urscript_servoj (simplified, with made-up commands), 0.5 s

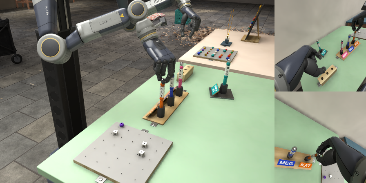R joints 25 30 -60 94 -2 -86 52, 522 -112 149, -1 1 -100, 96 -27 -1, 7, tips 14 34 124, 24 56 125, 6 57 126, -10 41 59, -21 41 54. L joints 67 24 -35 95 62 -92 -30, 451 302 205, 1 -41 -91, -93 33 -15, 18, tips 15 -23 124, 15 -71 126, 6 -43 74, -10 -40 66, -21 -39 59. Torso joints 704. Base. Camera 824 -792 487, -45 76 -47, 86 51 0
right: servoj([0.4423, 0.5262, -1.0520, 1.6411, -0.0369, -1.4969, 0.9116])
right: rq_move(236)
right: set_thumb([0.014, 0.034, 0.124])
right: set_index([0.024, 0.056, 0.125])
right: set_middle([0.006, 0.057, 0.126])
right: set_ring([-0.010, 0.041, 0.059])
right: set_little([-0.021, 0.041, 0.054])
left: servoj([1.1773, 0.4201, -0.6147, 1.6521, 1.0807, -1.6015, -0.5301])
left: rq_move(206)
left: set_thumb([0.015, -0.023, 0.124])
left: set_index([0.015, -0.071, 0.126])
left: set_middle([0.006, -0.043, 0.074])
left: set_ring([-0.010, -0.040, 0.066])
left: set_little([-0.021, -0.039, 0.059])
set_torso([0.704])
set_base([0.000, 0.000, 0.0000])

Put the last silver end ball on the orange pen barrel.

right: servoj([0.0259, 0.6868, -0.8156, 1.3166, -0.1637, -1.9447, 1.6981])
right: rq_move(255)
right: set_thumb([0.014, 0.040, 0.122])
right: set_index([0.023, 0.054, 0.125])
right: set_middle([0.006, 0.055, 0.124])
right: set_ring([-0.010, 0.042, 0.060])
right: set_little([-0.021, 0.041, 0.055])
left: servoj([1.1779, 0.4198, -0.6144, 1.6545, 1.0813, -1.6030, -0.5287])
left: rq_move(207)
left: set_index([0.015, -0.070, 0.125])
left: set_little([-0.021, -0.039, 0.060])
